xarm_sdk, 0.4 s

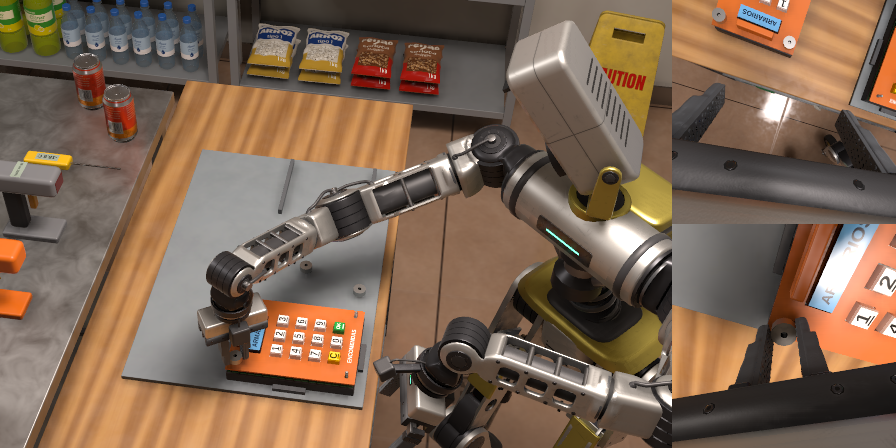R 586 -285 70, 0 0 -100, -97 24 0, 24. L 540 65 234, 33 -27 -90, -64 -77 0, 110. Base. Camera 1147 654 1472, -45 -55 -70, -79 61 3
right.set_servo_cartesian([586.1, -285.4, 69.9, -179.9, 0.2, -104.0])
right.set_gripper_position(184)
left.set_servo_cartesian([539.6, 64.6, 234.2, 180.0, -25.5, -39.5])
left.set_gripper_position(850)
base.move(0.0, 0.0, 0.0)

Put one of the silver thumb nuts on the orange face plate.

right.set_servo_cartesian([585.9, -285.4, 68.8, -179.9, 0.2, -144.4])
right.set_gripper_position(136)
left.set_servo_cartesian([539.8, 64.4, 234.0, 180.0, -25.5, -39.5])
base.move(-0.3, 0.0, 0.0)
